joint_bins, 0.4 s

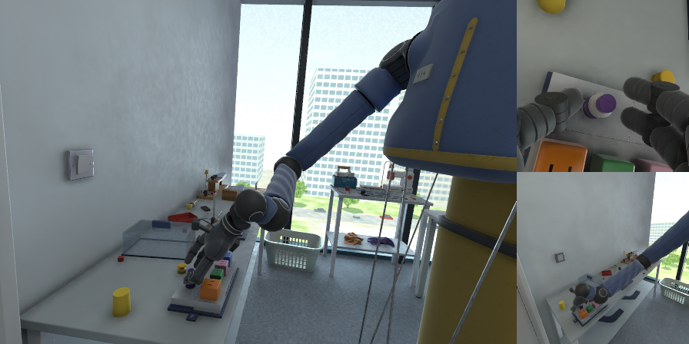R joints 39 23 -80 98 45 -98 119, 759 -54 91, 52 -32 -79, -12 -94 31, 35, tips 0 -30 177, 15 28 178, -15 28 178. Torso joints 936. Base. Camera 700 582 464, -16 -98 -15, -99 15 7

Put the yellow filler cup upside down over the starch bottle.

135 130 122 136 127 118 133 59 128 128 128 128 128 128 128 128 128 128 128 128 128
